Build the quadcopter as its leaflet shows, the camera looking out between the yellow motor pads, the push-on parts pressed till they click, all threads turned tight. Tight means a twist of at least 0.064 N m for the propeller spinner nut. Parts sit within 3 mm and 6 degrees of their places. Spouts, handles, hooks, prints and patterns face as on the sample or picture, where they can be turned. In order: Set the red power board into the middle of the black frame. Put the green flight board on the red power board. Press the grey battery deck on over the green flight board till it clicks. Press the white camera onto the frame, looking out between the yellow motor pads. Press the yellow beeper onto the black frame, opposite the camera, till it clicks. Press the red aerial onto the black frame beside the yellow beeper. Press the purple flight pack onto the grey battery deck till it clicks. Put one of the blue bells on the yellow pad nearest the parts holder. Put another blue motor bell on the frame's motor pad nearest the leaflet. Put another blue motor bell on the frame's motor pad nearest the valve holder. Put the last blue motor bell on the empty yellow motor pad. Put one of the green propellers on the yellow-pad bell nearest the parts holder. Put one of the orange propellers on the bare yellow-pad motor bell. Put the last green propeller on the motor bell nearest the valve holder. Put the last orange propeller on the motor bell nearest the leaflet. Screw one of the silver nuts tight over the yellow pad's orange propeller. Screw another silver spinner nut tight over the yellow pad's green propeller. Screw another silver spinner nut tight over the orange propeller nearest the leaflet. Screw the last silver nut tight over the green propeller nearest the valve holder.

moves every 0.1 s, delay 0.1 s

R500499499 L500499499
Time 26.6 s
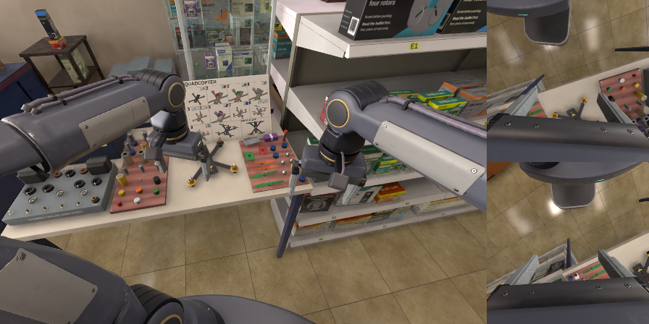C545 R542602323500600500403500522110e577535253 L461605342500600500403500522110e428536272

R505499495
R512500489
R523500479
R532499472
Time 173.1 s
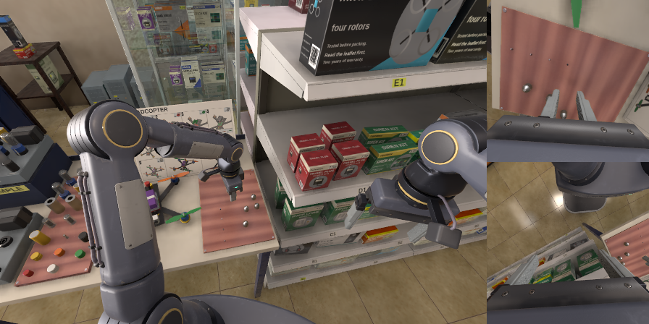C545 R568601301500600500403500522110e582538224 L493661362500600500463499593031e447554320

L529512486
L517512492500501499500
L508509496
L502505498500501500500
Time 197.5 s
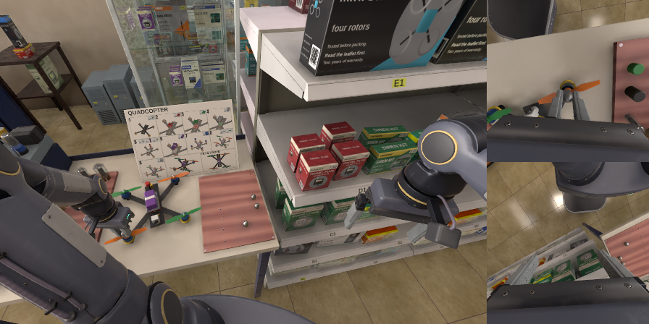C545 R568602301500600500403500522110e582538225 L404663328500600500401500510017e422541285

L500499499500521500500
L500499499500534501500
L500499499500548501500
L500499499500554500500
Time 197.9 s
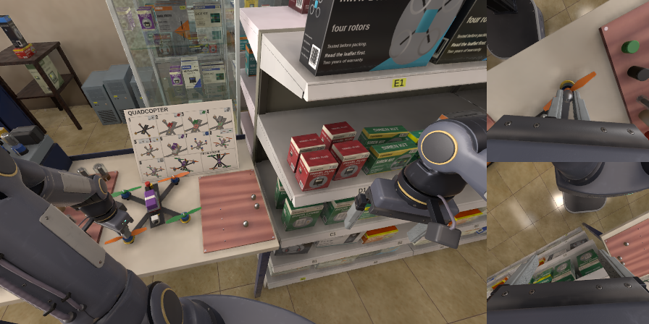C545 R568602301500600500403500522110e582538225 L404663328500600500414500551017e421541285

L500499499500556500500
L500499499500557500500
L500499499500556500500
L500499499500557500500
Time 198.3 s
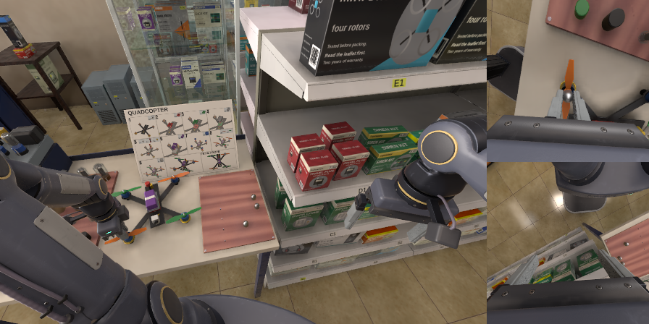C545 R568602301500600500403500522110e582538225 L404663328500600500478500597017e420542284

L500499499500558500500
L500499499501558500500
L500499499501553500510
L500499499500533500507
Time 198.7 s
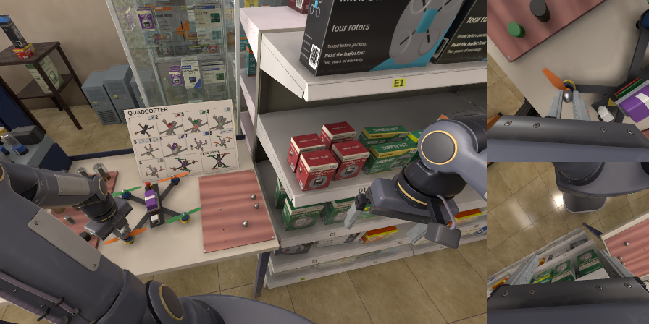C545 R568602301500600500403500522110e582538224 L404663328500600500564500577017e419542283

L500499499500513500500
hold
hold
hold
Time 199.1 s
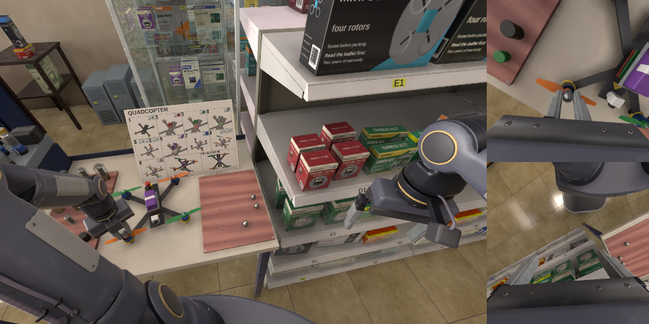C545 R568602301500600500403500522110e582538225 L403663328500600500573500569024e419542283

hold
hold
L501499499500477500500
L501499499500454500500
L500500499500444500500
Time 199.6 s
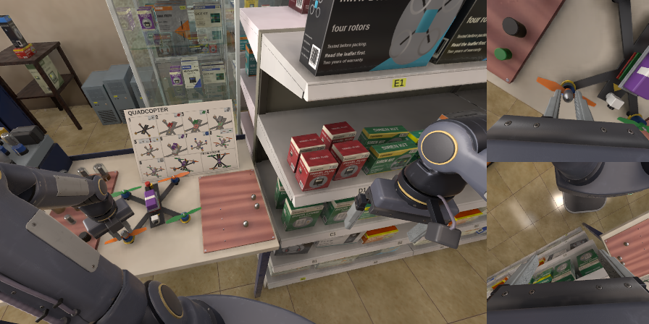C545 R568602301500600500403500522110e582538225 L404663328500600500555500583024e419542283

L500500499500443500500
L500499500500442500500
L500499500500443500500
L500499499500444500500
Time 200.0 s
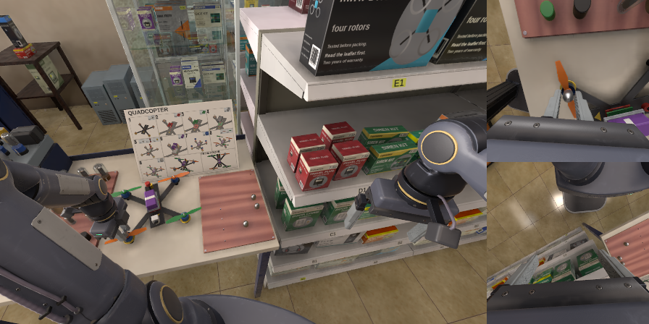C545 R568602301500600500403500522110e582538225 L404663328500600500476500597024e421541284

L501500499500444500500
L501499499500443500500
L500499499500443500500
L500499499500443500500
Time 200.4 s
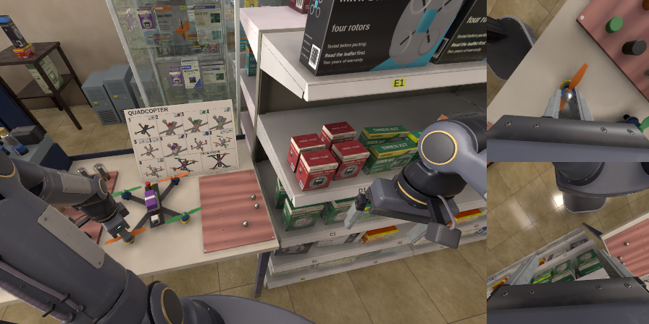C545 R568602301500600500403500522110e582538225 L404663328500600500412500548024e422541285

L500500499500443500500
L500500499500443500500
L500499499500444500500
L500499499500442500500
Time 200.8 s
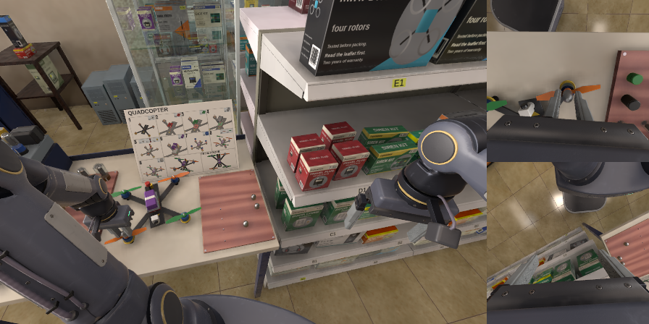C545 R568602301500600500403500522110e582538225 L403663328500600500406500467024e424541286

L501499499500443500500
L501500499500444500500e502500501
L500500499500444500500
L500499499500443500500
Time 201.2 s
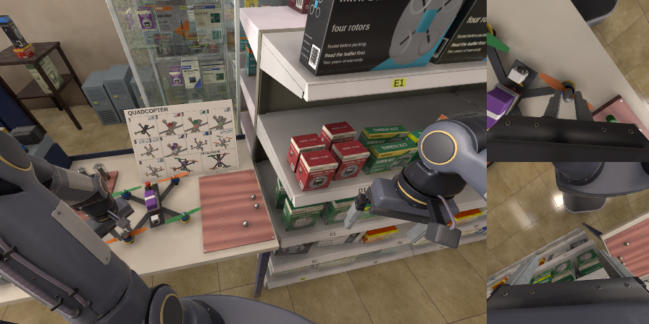C545 R568601301500600500403500522110e582538225 L404663328500600500460500409024e425540287

L500499500501442500500
L500499499501442500500
L500499499500443500500
L500499499500444500500
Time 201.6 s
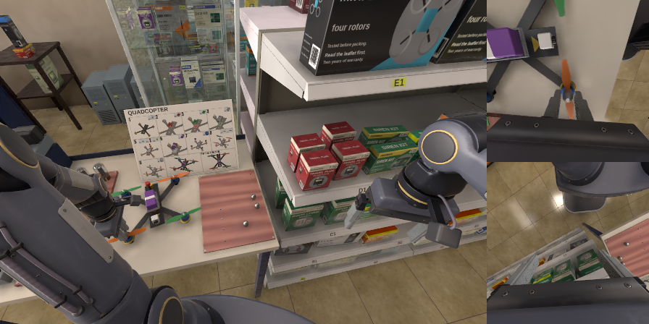C545 R568601301500600500403500522110e582538225 L403662328500600500541500409024e427540289

L500500500500443500500
L501500499501443500500
L501499499501444500500
L500499499500443500500
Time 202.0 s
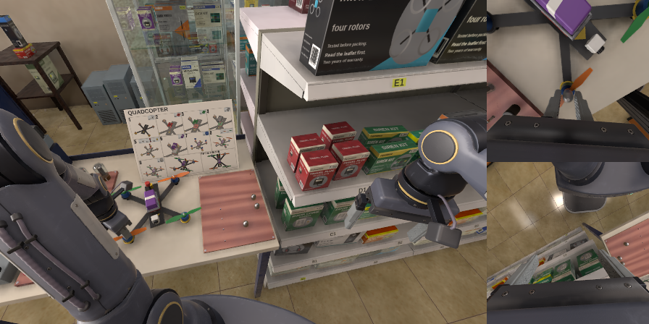C545 R568601301500600500403500522110e582538224 L404663328500600500595500469024e431540291

L500499499500447500500
L500499499500466500500
L500499499500486500500
hold
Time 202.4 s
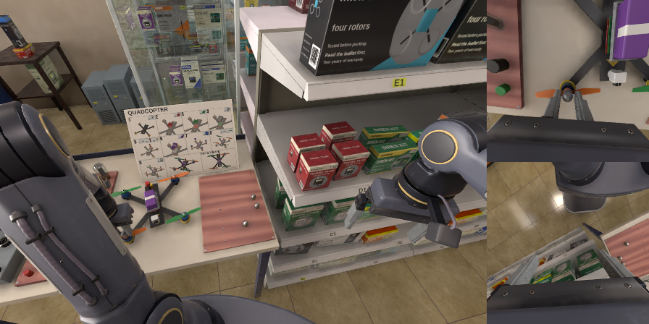C545 R568601301500600500403500522110e582538224 L404662328500600500596500529024e434540294

L500500499500501500476
hold
hold
hold
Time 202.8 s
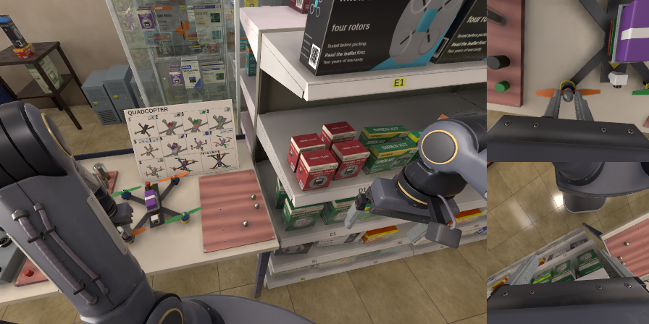C545 R568601301500600500403500522110e582538225 L404662328500600500596500529019e434540294

hold
hold
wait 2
L500499500500523500500
L500499500500546500500
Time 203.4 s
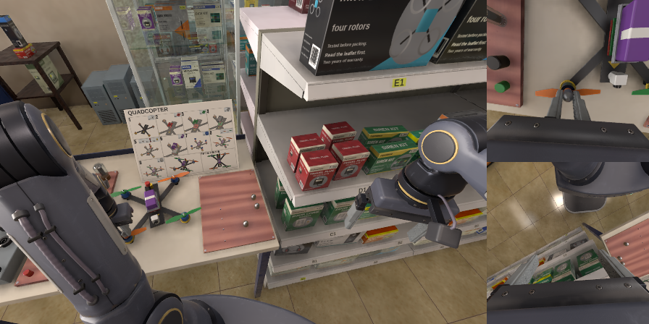C545 R568601301500600500403500522110e582538225 L403662328500600500598500517018e433540294

L500499499501556500500
L500499499501557500500
L501499499500556500500
L501499499500557500500
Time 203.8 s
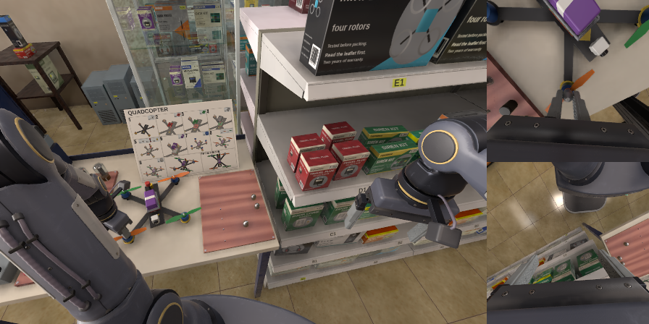C545 R568601301500600500403500522110e582538225 L404662328500600500579500439018e429540290

L500499500500556500500
L500499500500557500500
L500499499500557500500
L501499499500557500500
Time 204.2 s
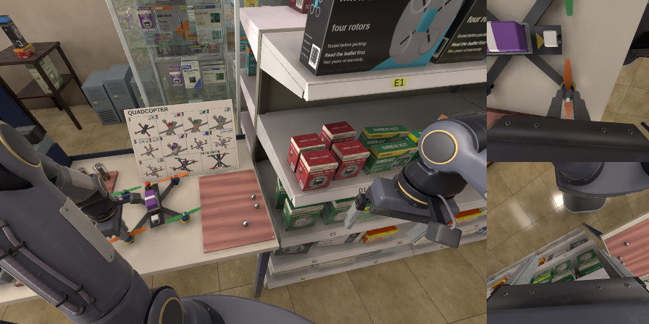C545 R568601301500600500403500522110e582538225 L404662328500600500510500401018e426540288

L501499499500558500500
L500499499500558500500
L500499499500558500500
L500499499500557500500
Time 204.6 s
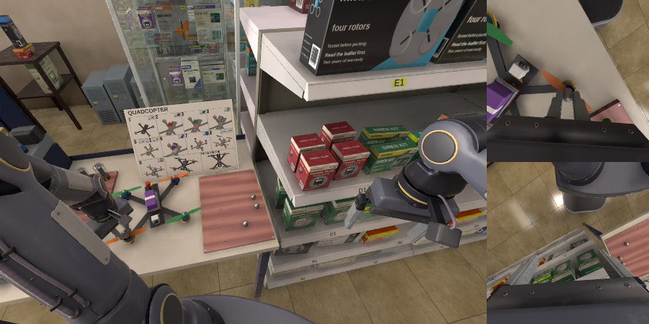C545 R568601301500600500403500522110e582538224 L404663328500600500433500425018e424541287

L500499499500558500500
L500499499500556500500
L500499499500557500500
L500499499500558500500
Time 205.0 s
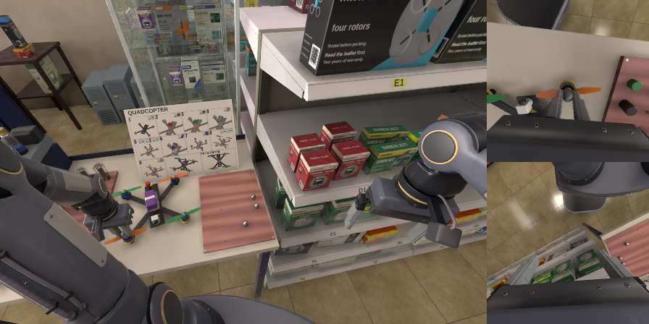C545 R568601301500600500403500522110e582538225 L404663328500600500400500500018e423541286

L500499499500556500500
L500499499501556500500
L500499499501557500500
L500499499500556500500
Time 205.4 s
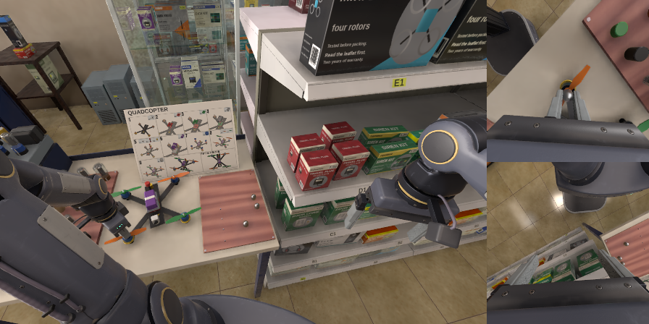C545 R568601301500600500403500522110e582538225 L404663328500600500432500574018e421541284

L500499499500557501500
L500499499500558500500
L500499499500556500500
L500499499500556500500
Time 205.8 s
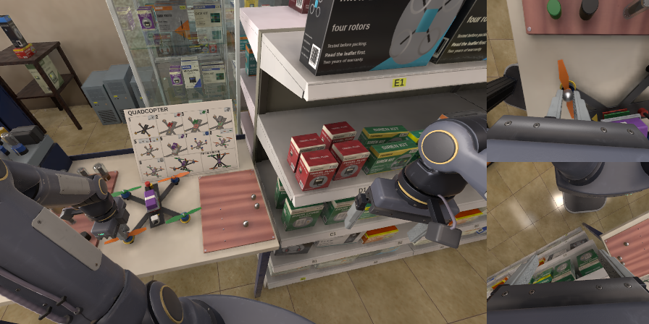C545 R568601301500600500403500522110e582538225 L404663328500600500508500600018e420542283

L500499499500557500500
L500499499501553500510
L500499499500535500507
L500499500500514500500
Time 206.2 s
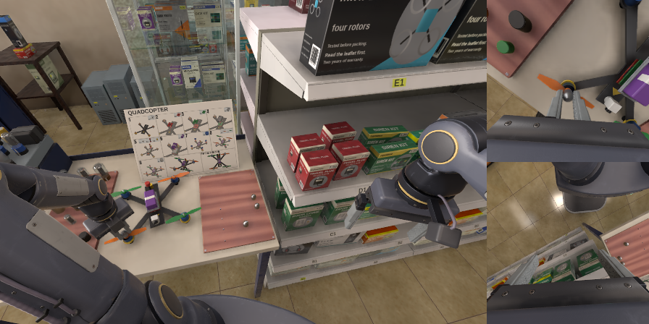C545 R568601301500600500403500522110e582538225 L403663328500600500570500571027e419542283

hold
hold
hold
hold
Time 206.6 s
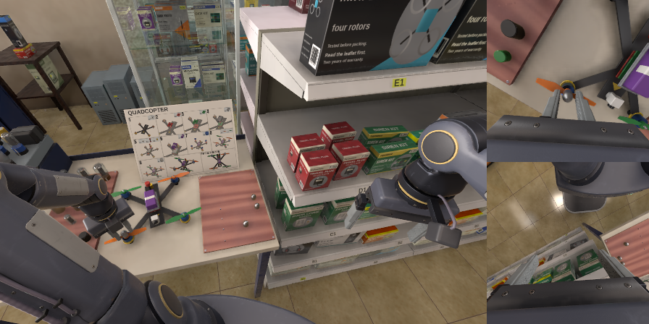C545 R568601301500600500403500522110e582538225 L404663328500600500572500570025e419542283

hold
hold
L501499499500477500500
L501499499500454500500
L500500499500444500500
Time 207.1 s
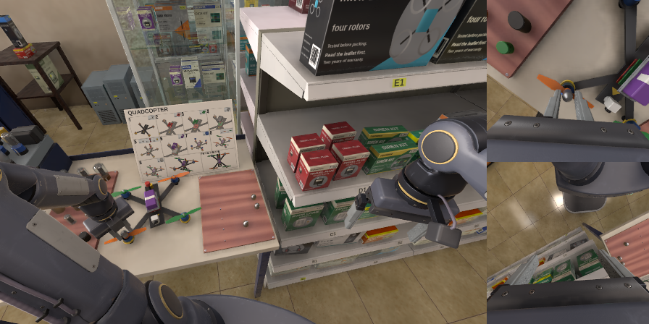C545 R568601301500600500403500522110e582538225 L404662328500600500545500589025e419542283

L500500499500444500500
L500499499500443500500
L500499499500443500500
L500499499500443500500
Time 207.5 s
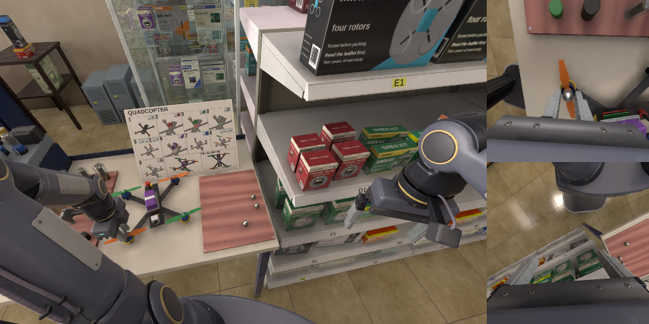C545 R568601301500600500403500522110e582538225 L404662328500600500466500594025e421541284

L501499499500443500500
L500499499500443500500
L500500500500442500500
L500500500500443500500
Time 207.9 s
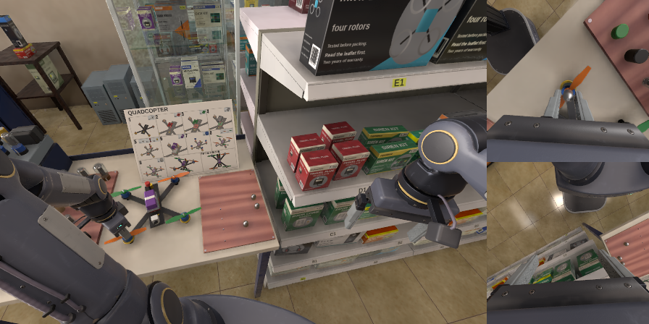C545 R568601301500600500403500522110e582538225 L404663328500600500404500528025e422541285

L500499499500443500500
L500499499500444500500
L501499499500443500500
L501500499500444500500
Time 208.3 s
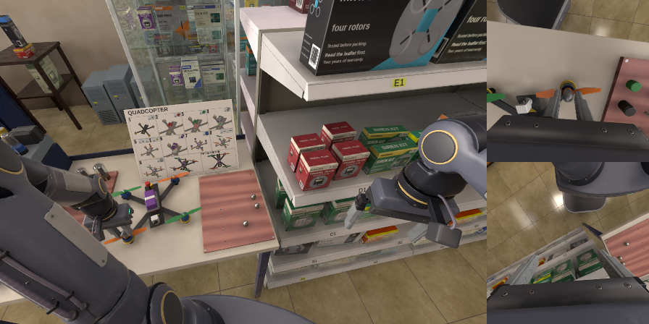C545 R568601301500600500403500522110e582538225 L404662328500600500409500458025e424541286

L500500499500443500500
L500499499500443500500
L500499499500443500500e501499501
L501499499501443500500
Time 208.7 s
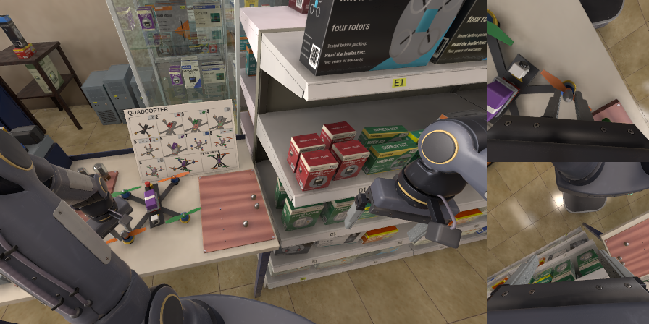C545 R568601301500600500403500522110e582538225 L404662328500600500469500405025e425540287

L500499499501443500500
L500499499500444499500
L500500499500443499500
L500500499500442500500
